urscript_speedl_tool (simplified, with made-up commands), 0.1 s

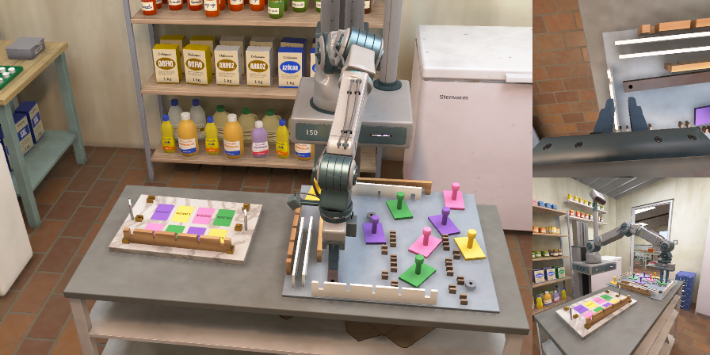R 120 912 1093, 0 100 0, 15 0 99, 21. Base. Camera 1009, -2 54 84, 100 3 0

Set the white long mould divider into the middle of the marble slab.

speedl(in_tool([-0.169, -0.047, 0.054, 0.00, 0.00, 0.00]), a=5)
rq_move(206)
set_base([0.000, 0.000, 0.00])
